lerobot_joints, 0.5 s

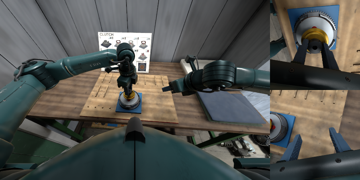R joints 87 66 -88 140 -121 71 60, 407 -176 172, 54 20 -82, 35 -94 -1, 63. L joints 80 21 -80 100 -98 97 146, 425 34 127, 0 0 -100, 93 -37 0, 31. Torso joints 371. Base. Head 0 49. Camera 107 0 496, 66 0 -75, 0 -100 0
{"right_j1.pos": 86.7, "right_j2.pos": 65.6, "right_j3.pos": -87.6, "right_j4.pos": 140.4, "right_j5.pos": -121.0, "right_j6.pos": 70.7, "right_j7.pos": 59.5, "right_grip.pos": 57, "left_j1.pos": 79.9, "left_j2.pos": 20.9, "left_j3.pos": -80.2, "left_j4.pos": 99.9, "left_j5.pos": -98.2, "left_j6.pos": 97.4, "left_j7.pos": 146.0, "left_grip.pos": 28, "t1.pos": 371.2, "forward.pos": 0.0, "left.pos": 0.0, "turn_left.pos": 0.0, "pan.pos": -0.1, "tilt.pos": 48.8}

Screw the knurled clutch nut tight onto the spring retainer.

{"right_j1.pos": 86.7, "right_j2.pos": 65.6, "right_j3.pos": -87.5, "right_j4.pos": 140.4, "right_j5.pos": -121.0, "right_j6.pos": 70.7, "right_j7.pos": 59.6, "right_grip.pos": 57, "left_j1.pos": 81.7, "left_j2.pos": 21.2, "left_j3.pos": -82.3, "left_j4.pos": 100.0, "left_j5.pos": -96.8, "left_j6.pos": 95.6, "left_j7.pos": 87.0, "left_grip.pos": 16, "t1.pos": 371.2, "forward.pos": -0.1, "left.pos": 0.0, "turn_left.pos": 0.0, "pan.pos": 0.0, "tilt.pos": 48.8}
